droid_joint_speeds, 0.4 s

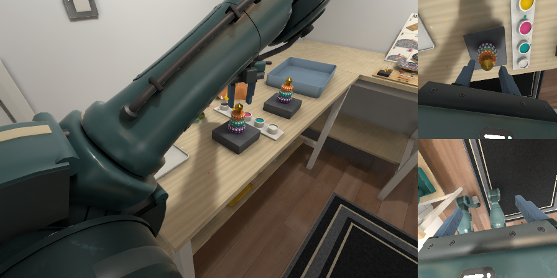R joints 90 42 -81 129 -84 97 -93, 329 -125 120, 0 0 -100, 0 -100 0, 110. L joints 122 -7 130 72 47 72 -158, 533 403 151, 0 1 -100, 93 -37 0, 51. Torso joints 311. Base. Head 47 39. Camera 88 63 450, 53 57 -63, 73 -68 0

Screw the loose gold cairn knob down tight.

[0.00, 0.00, 0.00, 0.00, 0.00, 0.00, 0.00, 0.00, 0.14, 0.23, -0.17, -0.43, -0.16, 0.43, 0.04, 0.54, 0.000, 0.000, 0.000, 0.000, 0.00, 0.00]
